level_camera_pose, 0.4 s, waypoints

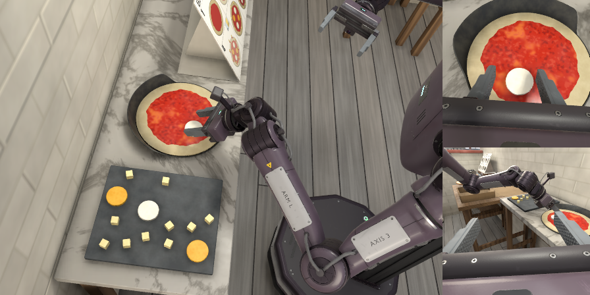R 385 691 785, -58 7 -81, -82 -10 57, 110. L 11 847 600, -68 66 32, 43 0 90, 60. Base. Camera 905, 8 85 53, 100 -9 0
R596673446442507419418490557110 L503712400432566532543500590060 B500500500

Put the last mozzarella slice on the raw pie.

L496706380433566533544500590070
